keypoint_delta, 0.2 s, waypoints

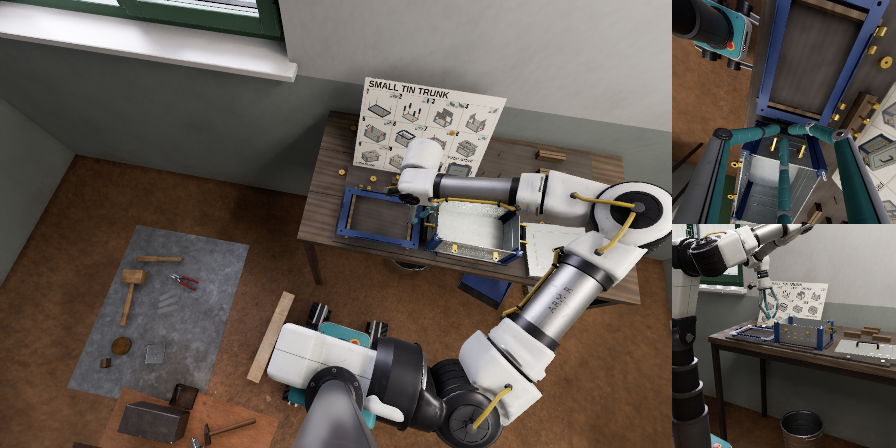R 240 918 382, 18 98 -5, 43 -4 90, 14, tips 0 -14 199, 12 7 199, -11 7 199. Base. Camera 1050, 0 93 36, 100 0 0

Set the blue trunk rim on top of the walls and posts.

R474510510482503512494502492t500500500i500500500m500500500
